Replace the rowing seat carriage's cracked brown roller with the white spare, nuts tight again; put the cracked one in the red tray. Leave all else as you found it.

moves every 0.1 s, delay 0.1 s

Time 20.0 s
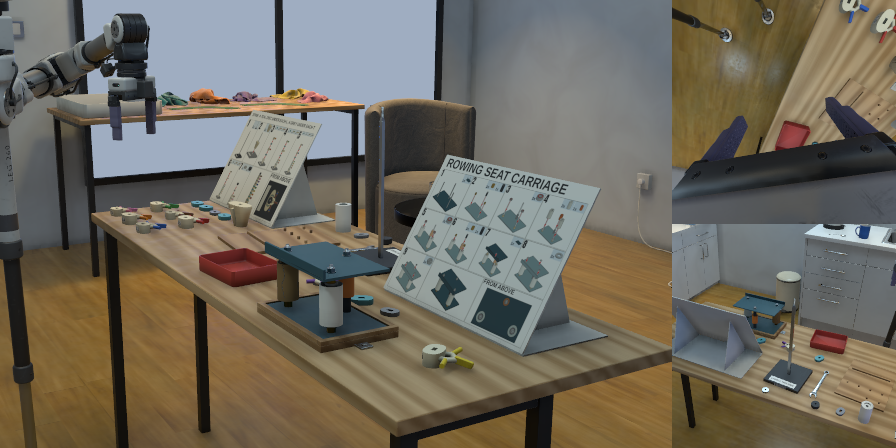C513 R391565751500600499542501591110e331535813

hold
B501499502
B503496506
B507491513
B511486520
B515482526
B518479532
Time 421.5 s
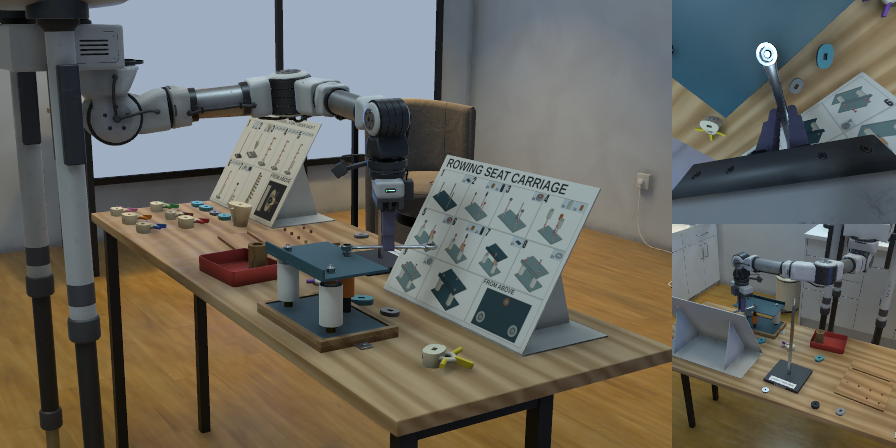C513 R526601643503600500496500600013e478539719

R486486509500490502500
R473488517500480501500
R462495524500472500500
R456499528500469500500
R455499528500468500500
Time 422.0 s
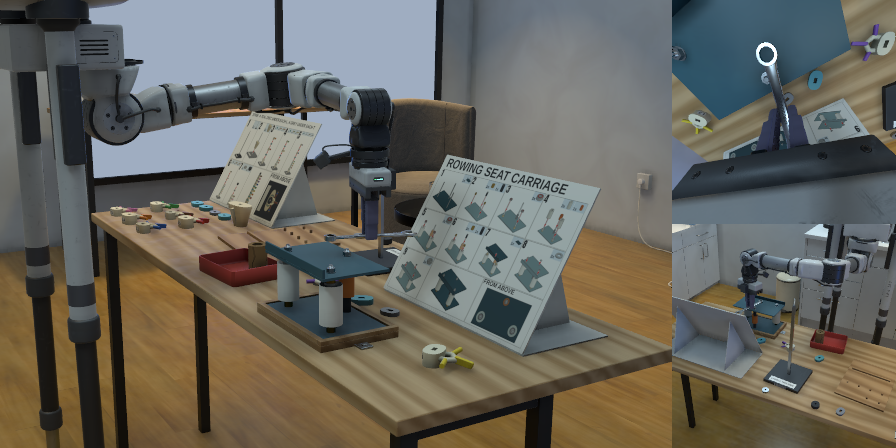C513 R516597649502600501470500595013e474535728

R456499528500468499500
R458500526501469499500
R469505519501477500500
R481509511500486501500
R492507505500494501500
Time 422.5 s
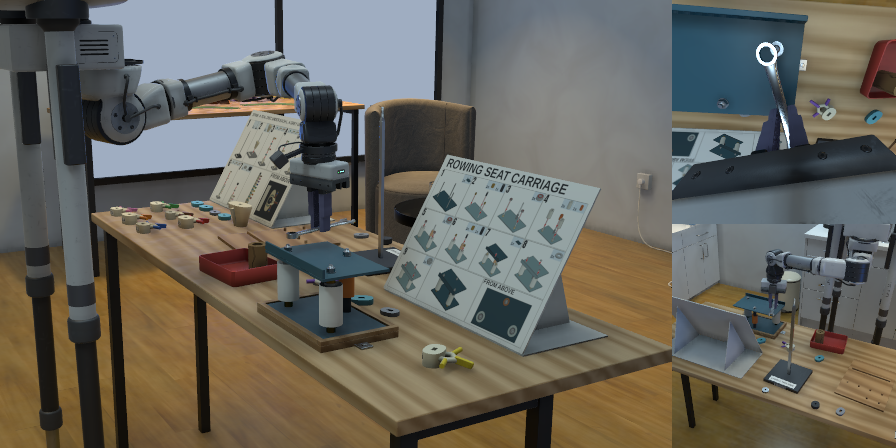C513 R495597662503600502426500567013e464530745

R497502502
hold
hold
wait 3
R501503500500501500500
R501506500500502500500
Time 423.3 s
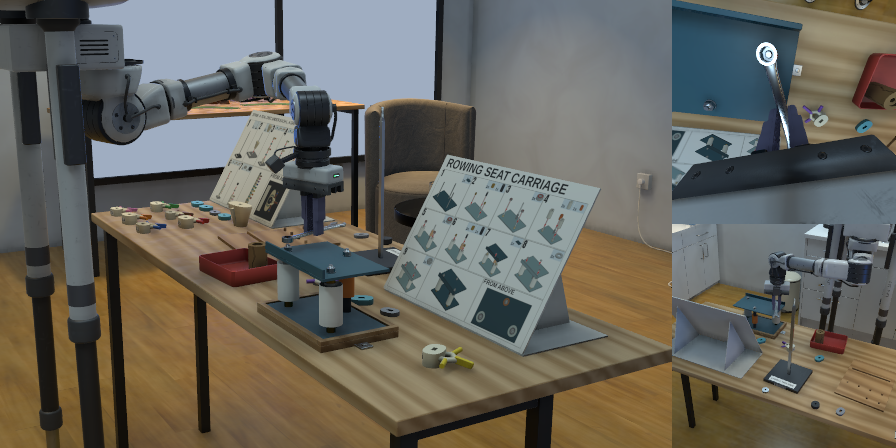C513 R493599663502600502423500563013e463531747

R501506500499502500500
R500505500
R501503500500501500500
R501501499500502500500
R500500500500500500500
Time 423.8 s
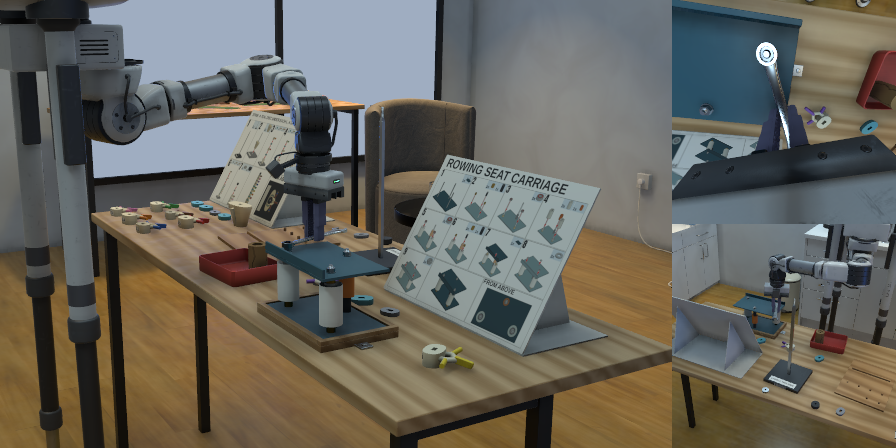C513 R493602663501600501424500565013e463533747

R498501501500497500500
R499501500500499500500
R501500499501502500500
R500500499501501500500
R499500500500498500500
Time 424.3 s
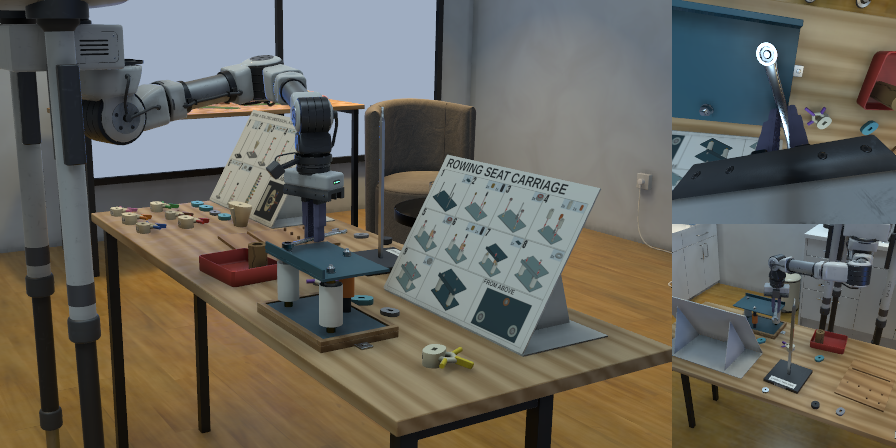C513 R493602663501600502424500565013e463533747

R500500500500500500500
R502500500500503500500
R501500500500502500500e500506502
R499501501500499500500e499504503
hold
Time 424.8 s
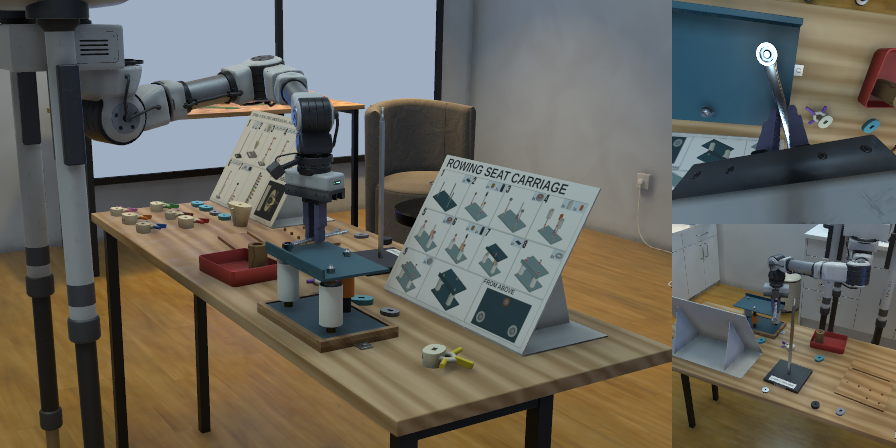C513 R493602663501600502425500566013e463534747

hold
hold
R500501500
R501502499500502500500
R503502497500507499500
R505500496500511499500
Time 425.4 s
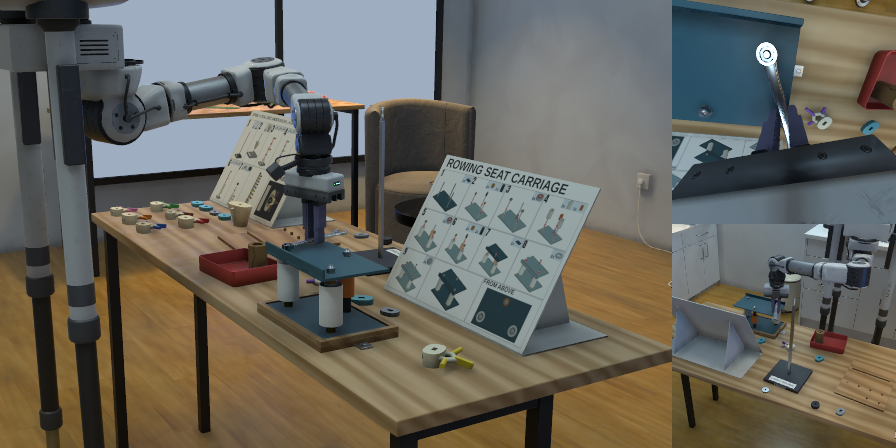C513 R493603663501600502425500566013e463534747

R506500494500514500500
R506500493500515500500
R506500492500516500500
R506500492500516500500
R506500491500516500500
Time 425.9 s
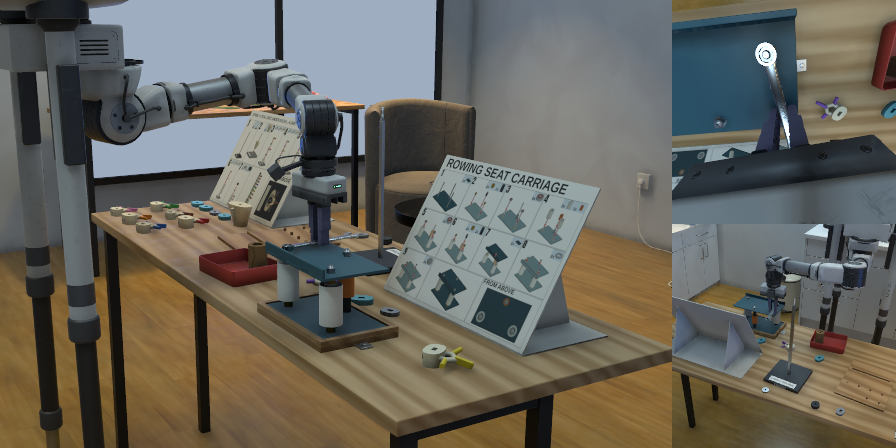C513 R496603660502600502442500581013e466535744

R505500491500516500500
R504500492499514500500
R503500493499511499500
R502500495499507499500
hold
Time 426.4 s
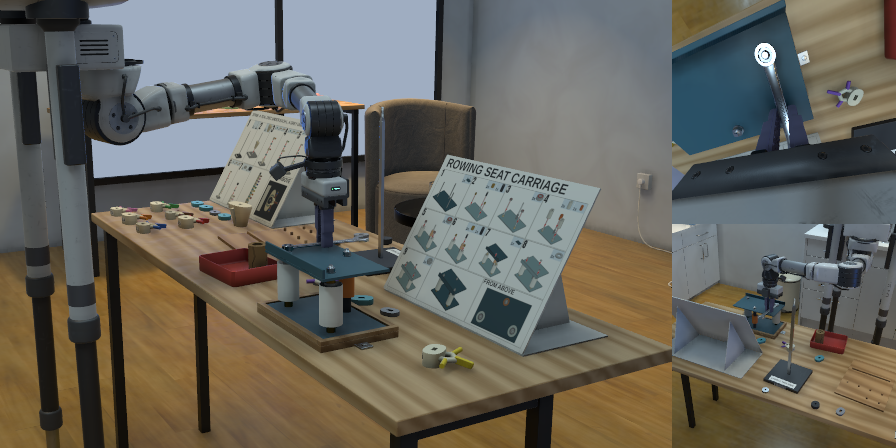C513 R498603657502600502462499593013e468536740

R501500497499503500500
hold
hold
R500500501499495499500
R498500504499489499500
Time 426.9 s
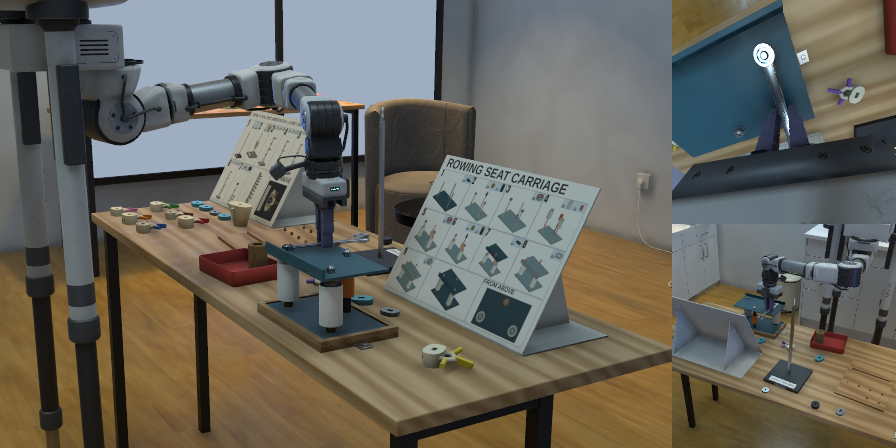C513 R498603657502600502463499593013e468536740

R498500505500491500500
R499499502500496500500
hold
hold
hold
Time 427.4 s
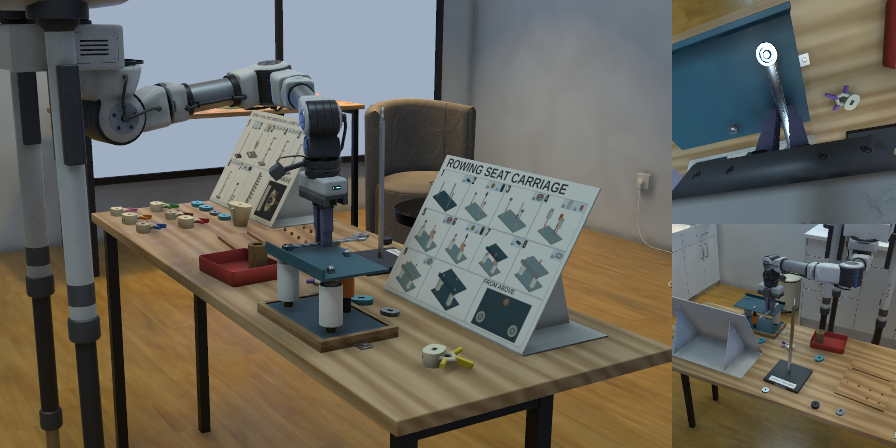C513 R498603658502600501454500589013e467535742

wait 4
R500498500
R500496500
R500494500
R500494500
hold
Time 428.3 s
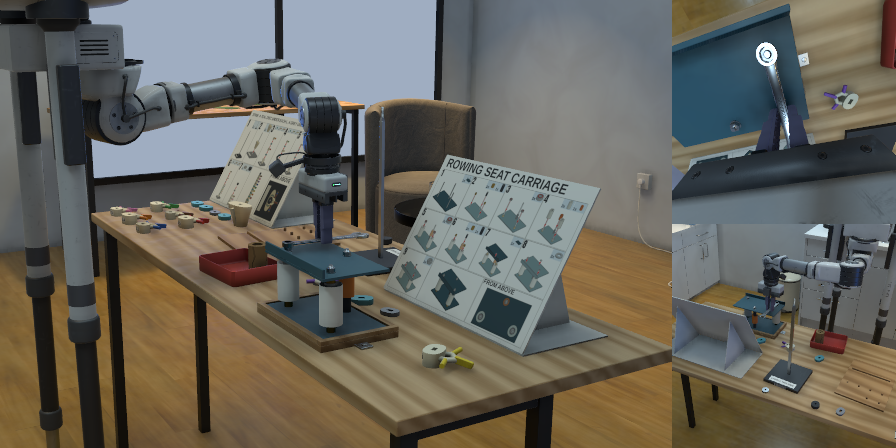C513 R497601658502600501454500589013e467534742

hold
hold
R500488504499500501500
R499478510499500502500
R497481527499500502500
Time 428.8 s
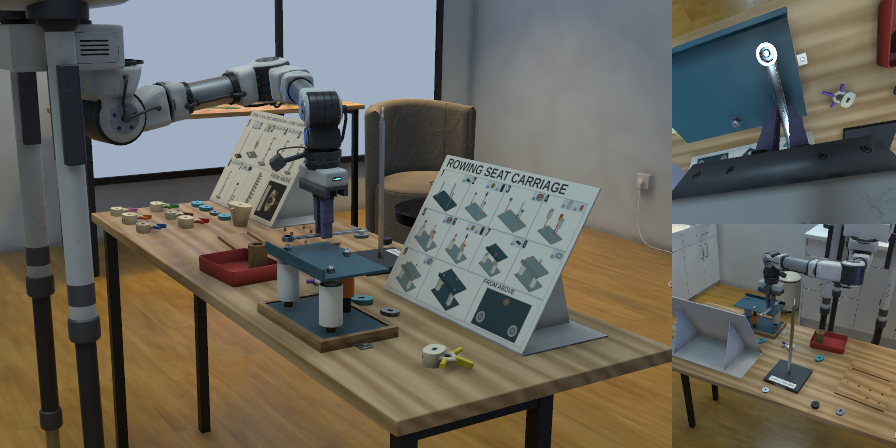C513 R497598659501600500454500589013e466533742

R495492543
R495498552
R495500553
R495500553
R495500553
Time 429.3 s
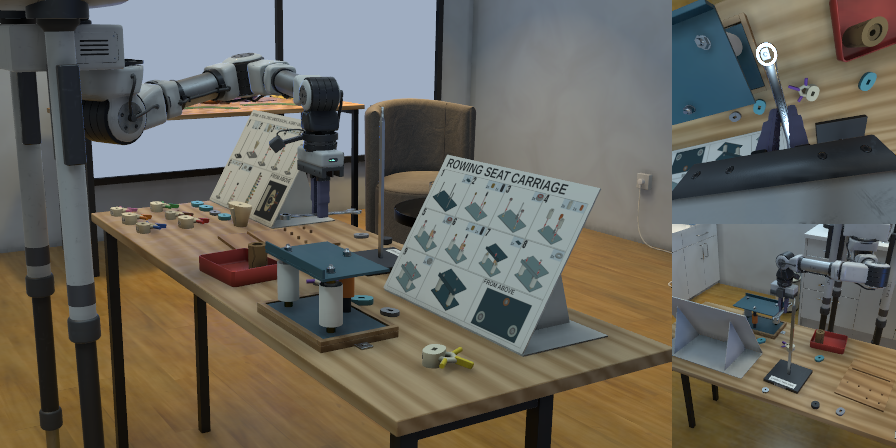C513 R495594682500600500454500589013e452532759

R496500553
R496500553500501500500
R498500553
R501500553e464507518
R505500553
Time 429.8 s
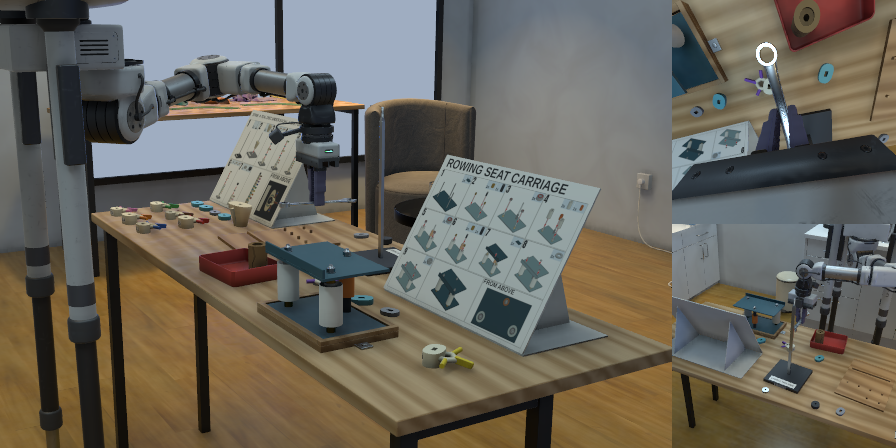C513 R493594711500600499455501589013e431534773

R507500553501500500500
R510500552
R513500552
R517500551501500499500
R519502550
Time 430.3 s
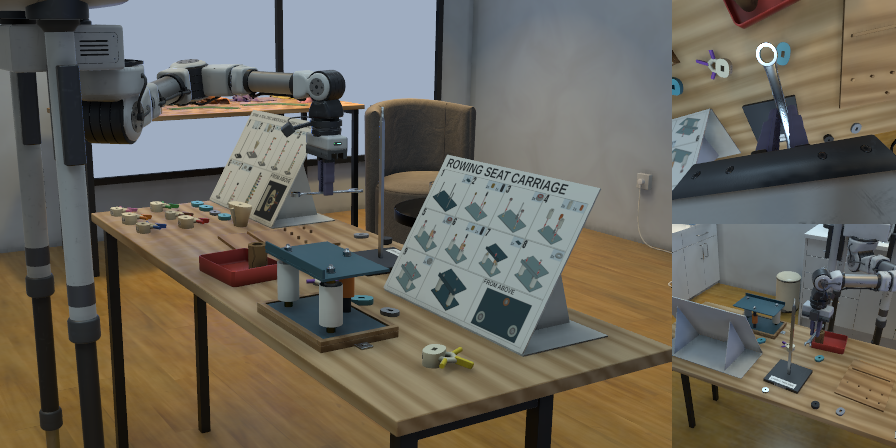C513 R499594741501600500455500590013e417537779

R520508548501501499500
R519517544
R515531533
R510543522
R505550511
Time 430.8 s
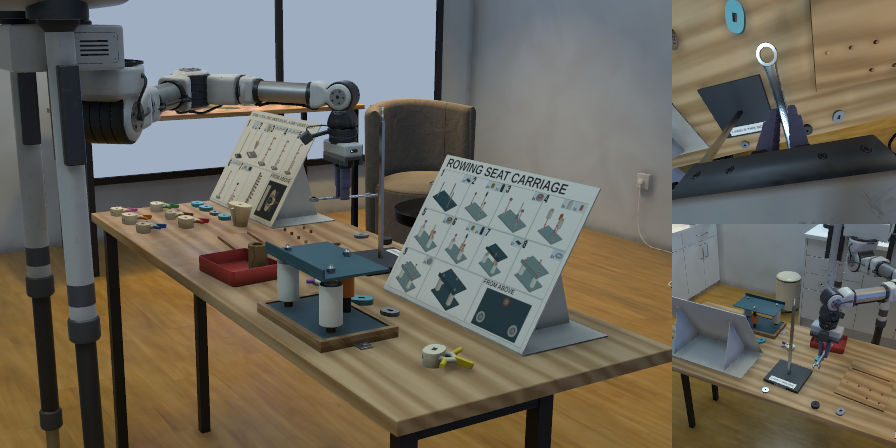C513 R507604761501600501456500590013e418541779

R502552503
R501549499500500499500
R500543498
R500531499
R500520499
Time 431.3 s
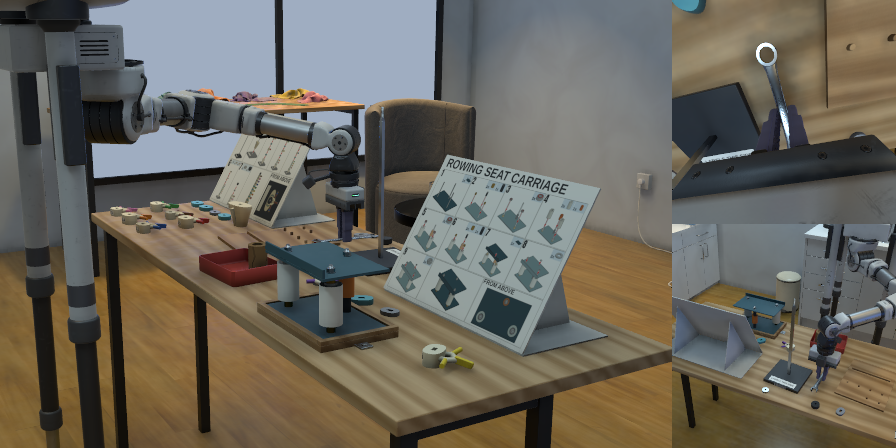C513 R508629763502600501456500590013e419554778

R500513500
R500510500
R500506500
hold
hold
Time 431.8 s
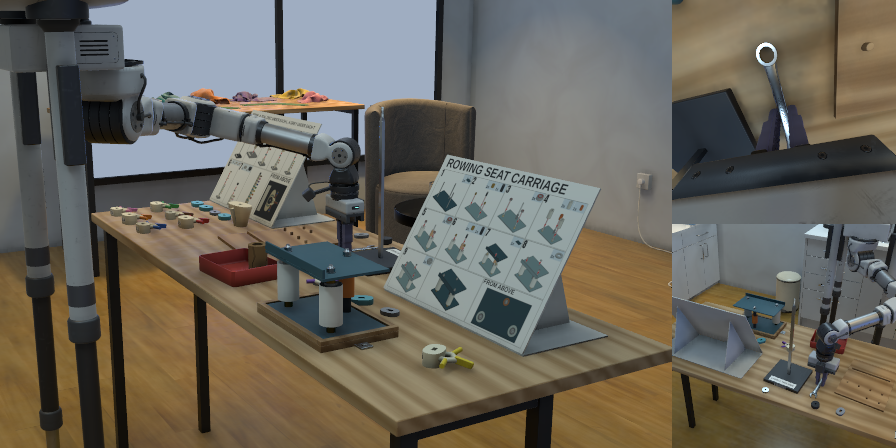C513 R508634763502600501456500590013e420557778

R500501499500500500515
hold
hold
hold
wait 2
R500494500e499502500
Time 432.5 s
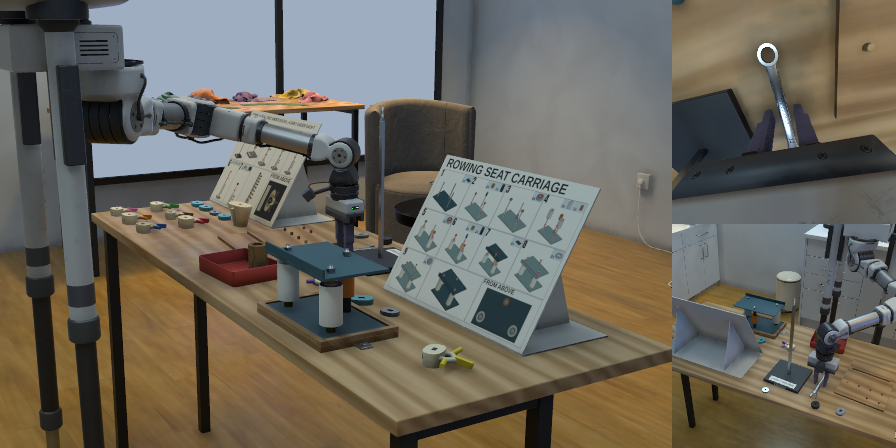C513 R508634762502600501456500590027e420557778

R500482501e498495501
R500467501
R500455501
R498449500
R496447498
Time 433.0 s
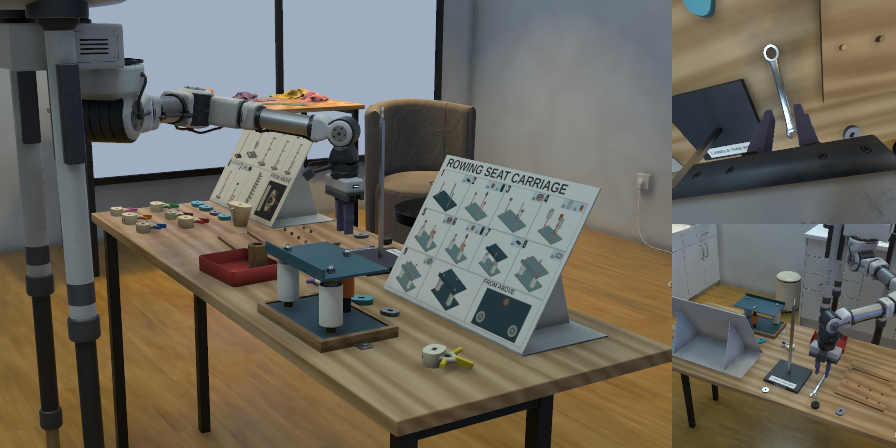C513 R508619763502600501456500590028e419552779

R490448494500500501518
R483451490
R477455487500500501535
R474459485499500501500
R475466485499500502540
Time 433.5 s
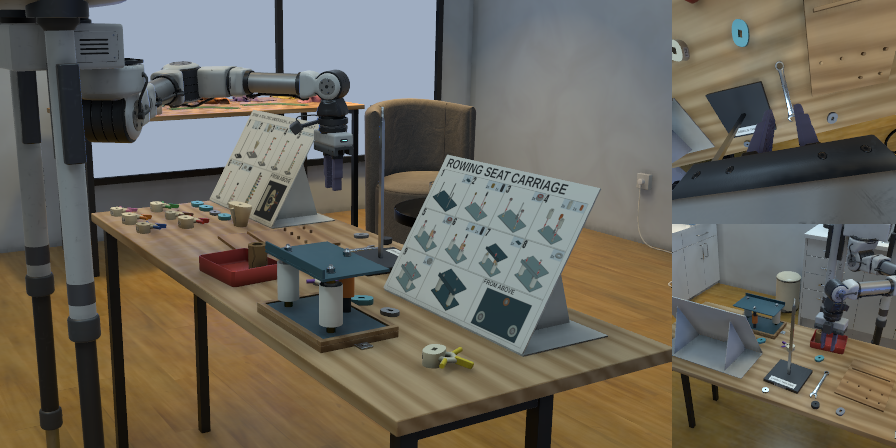C513 R500593758502600501456500590034e413538780

R480475489499500502528
R488485493
R495494497
hold
hold
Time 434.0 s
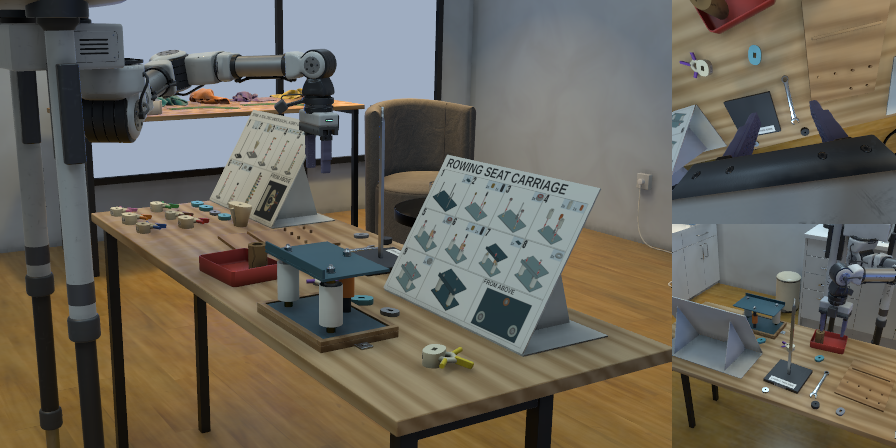C513 R492584753500600500456500590069e407531780

hold
hold
hold
hold
hold
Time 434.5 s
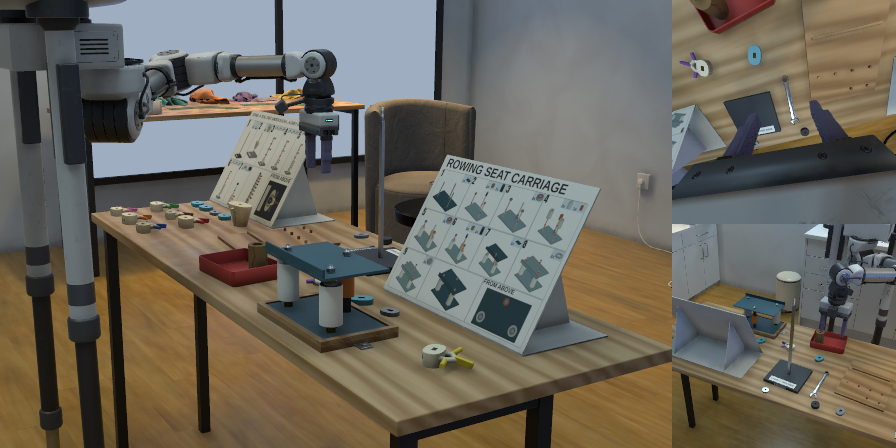C513 R492584753500600500456500590069e407531780

hold
hold
hold
hold
hold
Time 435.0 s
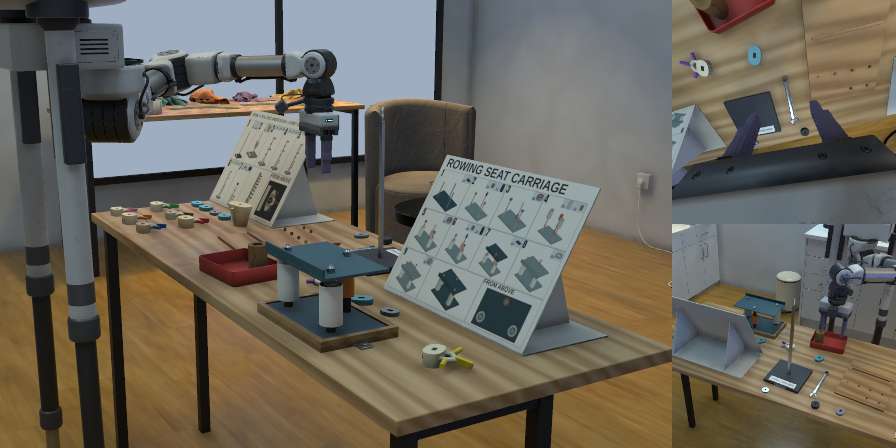C513 R492584753500600500456500590069e407531780

done
